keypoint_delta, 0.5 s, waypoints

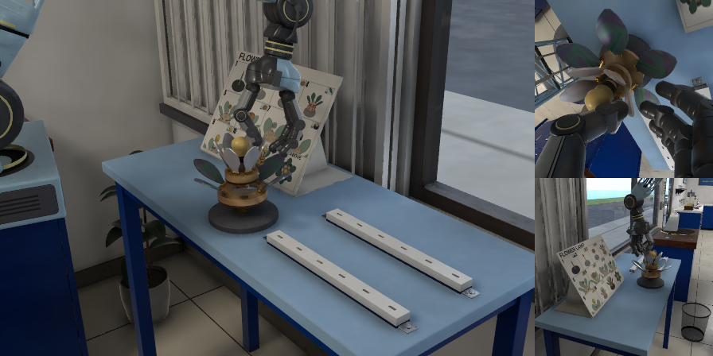R -29 456 1251, -23 95 -19, 96 25 8, 15, tips 0 -5 170, 30 51 178, 0 33 178, -30 51 178. Base. Camera 640, -1 40 92, 100 3 0

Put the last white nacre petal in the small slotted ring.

R505478502504500501495498500t500500500i500500500m500500499r500500501 B500500500
